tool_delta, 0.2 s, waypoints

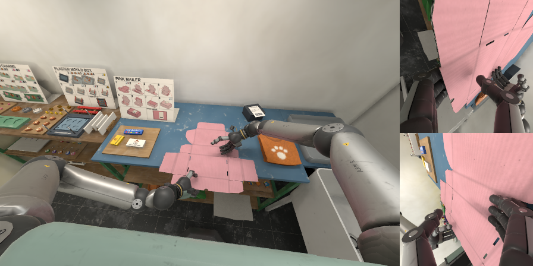R 111 661 465, -80 59 -11, 58 81 9, 89, tips 0 -56 145, 23 51 147, 0 51 146, -23 51 146. L -25 680 263, 44 72 53, 9 -62 78, 37, tips 0 28 145, 23 -26 147, 0 -26 146, -23 -27 147. Base. Head 6 49. Camera 1538, 0 76 66, 100 0 0

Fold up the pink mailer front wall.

R499503503501500500507t500500499i500506500m500506500r500506500 L493520484509499497501t500499500i500500500m500500500r500501500 B500500500 E501500
